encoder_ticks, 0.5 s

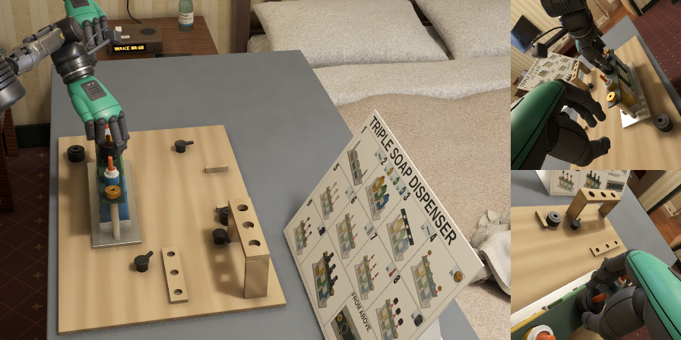R joints 134 2 -110 87 97 -101 135, 498 25 143, 0 1 -100, 53 -85 0, 27, tips 12 24 124, 23 67 125, 6 67 125, -10 43 56, -22 42 51. L joints 122 83 -95 101 140 -73 -64, 471 281 202, 13 -26 -96, -16 95 -28, 20, tips 15 -29 125, 24 -64 125, 6 -64 126, -10 -40 66, -21 -39 59. Torso joints 171. Base. Camera 483 -1173 902, 20 80 -56, 98 -22 4
3571,2066,800,3042,3150,894,3581,27,12,24,124,23,67,125,6,67,125,-10,43,56,-22,42,51,3435,2994,969,3199,3641,1212,1322,20,15,-29,125,24,-64,125,6,-64,126,-10,-40,66,-21,-39,59,171,0,0,2048

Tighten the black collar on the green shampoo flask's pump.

3530,1902,670,2671,3485,733,3949,12,20,42,120,23,61,124,6,61,124,-10,43,56,-21,42,51,3434,2991,969,3197,3641,1213,1322,20,15,-29,125,24,-64,125,6,-64,126,-10,-40,66,-22,-39,59,171,0,0,2048
